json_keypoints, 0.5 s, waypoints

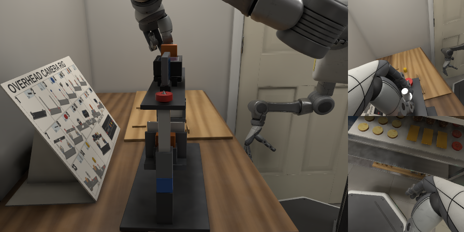R 300 -20 556, -62 1 -78, 73 36 -58, 104, tips 9 -10 133, 25 112 135, 7 113 135, -11 113 131. L 398 629 1087, -22 -26 -94, -71 70 -3, 14, tips 16 -33 134, 26 -62 135, 7 -64 135, -11 -47 60. Base. Camera 7 1220 1177, 51 -79 -33, -84 -54 0
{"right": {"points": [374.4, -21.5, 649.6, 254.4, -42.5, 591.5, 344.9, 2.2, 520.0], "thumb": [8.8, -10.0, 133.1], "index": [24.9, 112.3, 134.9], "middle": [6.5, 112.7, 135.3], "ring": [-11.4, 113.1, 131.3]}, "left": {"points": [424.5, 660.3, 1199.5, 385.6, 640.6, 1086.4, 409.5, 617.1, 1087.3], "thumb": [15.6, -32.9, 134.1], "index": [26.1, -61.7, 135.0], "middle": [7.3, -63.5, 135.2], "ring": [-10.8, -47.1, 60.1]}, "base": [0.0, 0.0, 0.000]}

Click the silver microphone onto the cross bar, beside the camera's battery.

{"right": {"points": [374.3, -21.6, 649.6, 254.3, -42.5, 591.5, 344.8, 2.2, 520.0], "thumb": [8.8, -9.9, 133.1], "index": [24.9, 112.2, 134.9], "ring": [-11.4, 113.0, 131.4]}, "left": {"points": [424.4, 660.1, 1193.1, 390.5, 635.6, 1080.2, 404.7, 621.6, 1080.7], "thumb": [13.6, -57.7, 126.1], "index": [24.0, -54.2, 132.8], "middle": [5.8, -48.9, 128.0], "ring": [-10.8, -47.1, 60.2]}}
